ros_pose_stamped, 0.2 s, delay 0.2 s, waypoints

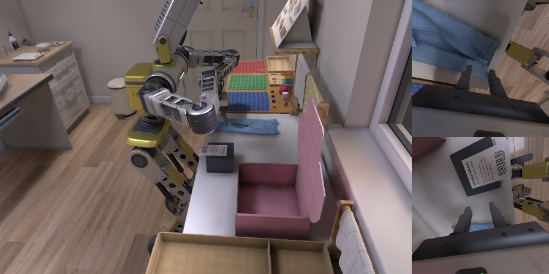R 289 -125 160, 16 0 -99, -99 4 -16, 40. L 240 130 66, 0 13 -99, -100 -4 -1, 37. Base. Camera 442 -1194 810, -17 82 -55, 99 16 -6
right_pose: {position: {x: 0.2893, y: -0.1254, z: 0.1598}, orientation: {x: -0.690, y: 0.720, z: -0.055, w: 0.057}}
right_gripper: {position: 0.0400}
left_pose: {position: {x: 0.2399, y: 0.1298, z: 0.0656}, orientation: {x: -0.719, y: 0.692, z: 0.045, w: 0.047}}
left_gripper: {position: 0.0367}
base: {forward: 0.0000, left: 0.0000, turn_left: 0.000}

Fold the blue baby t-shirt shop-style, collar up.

right_pose: {position: {x: 0.2908, y: -0.1304, z: 0.1610}, orientation: {x: -0.690, y: 0.720, z: -0.058, w: 0.058}}
left_pose: {position: {x: 0.2377, y: 0.1282, z: 0.0630}, orientation: {x: -0.711, y: 0.700, z: 0.049, w: 0.046}}
